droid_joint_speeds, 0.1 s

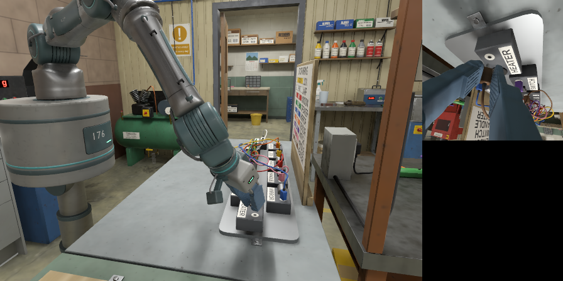R joints 29 74 67 52 51 -120, 698 -196 946, 32 52 -79, -80 59 6, 15. Torso joints 411. Base. Camera 735 -749 1237, -22 94 -25, 97 22 -2

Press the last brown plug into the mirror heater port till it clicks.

[-0.01, 0.01, 0.09, 0.14, -0.16, -0.13, 0.99, 0.000, 0.000, 0.000, 0.00]
